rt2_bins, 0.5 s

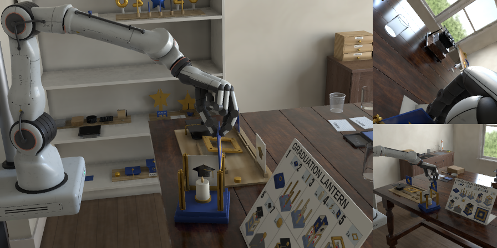R 621 -231 259, 4 -39 -92, 96 -25 15, 0, tips 21 55 176, 34 75 178, 9 77 178, -15 61 79, -31 60 72. Base. Camera 405 -1478 778, 9 93 -37, 99 -12 -4

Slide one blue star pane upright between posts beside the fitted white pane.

0 132 128 126 130 136 129 255 128 128 128 128 128 128 128 128 128 128 128 128 128 128 128 128 128 128
